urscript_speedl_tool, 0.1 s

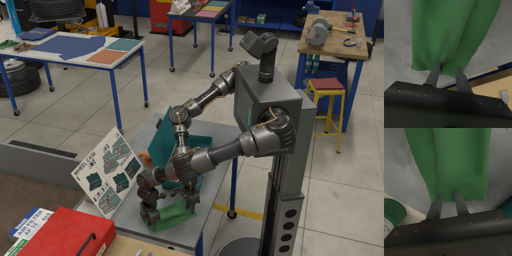R -31 1313 1293, 0 100 0, -56 0 83, 30. L -210 1313 1188, 0 100 1, 56 1 -83, 36. Base. Camera 2168, -1 54 84, 100 2 0

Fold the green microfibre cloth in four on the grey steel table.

speedl(in_tool([0.005, 0.004, -0.040, 0.00, 0.00, 0.00]), a=5) # right
rq_move(185) # right
speedl(in_tool([-0.009, 0.002, -0.030, 0.00, 0.00, 0.00]), a=5) # left
rq_move(172) # left
set_base([0.000, 0.000, 0.00])
